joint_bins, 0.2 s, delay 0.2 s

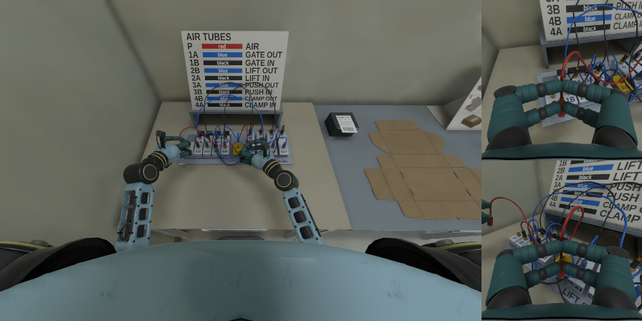R joints -16 0 -15 107 55 -24 29, 493 -22 155, 80 57 -18, 58 -82 0, 0, tips 19 -6 108, 19 6 108, -19 9 110, -19 -9 110. L joints -18 5 7 121 30 -44 65, 505 235 160, 86 -22 -45, -25 -97 1, 0, tips 19 6 108, 19 -6 108, -19 -9 109, -19 9 109. Torso joints 819. Base. Head 0 60. Camera 118 1 682, 50 0 -87, 0 -100 0

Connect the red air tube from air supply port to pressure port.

146 120 108 96 125 180 134 0 128 128 128 128 128 128 128 128 128 128 128 128 134 135 116 100 140 181 121 0 128 128 128 128 128 128 128 128 128 128 128 128 128 128 128 128 128 128
